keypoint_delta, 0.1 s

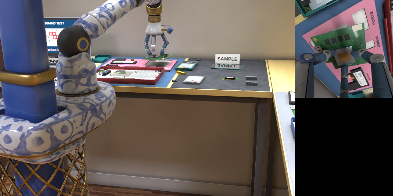R 25 398 1920, 0 100 0, -93 0 -36, 45, tips 0 -32 146, 24 15 145, -26 17 146. Base. Camera 1261, -1 31 95, 100 3 0

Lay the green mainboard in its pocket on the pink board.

R504513519485500503518501500t500516494i480487490m521486490 B500500500
